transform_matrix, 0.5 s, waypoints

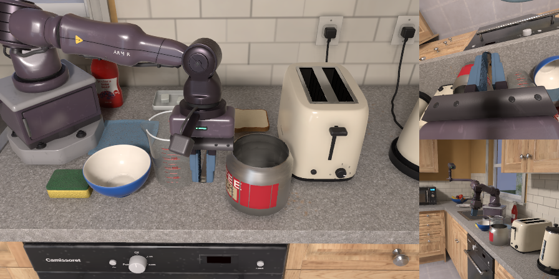R 554 28 204, 12 -13 -99, -75 -66 0, 12. Camera 901 -284 603, -59 56 -59, 69 72 -1
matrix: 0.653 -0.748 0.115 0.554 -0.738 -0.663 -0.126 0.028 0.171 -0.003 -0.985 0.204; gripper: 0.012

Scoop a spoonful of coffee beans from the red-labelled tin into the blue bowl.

matrix: 0.624 -0.776 0.089 0.474 -0.769 -0.630 -0.104 -0.063 0.137 -0.004 -0.991 0.177; gripper: 0.000
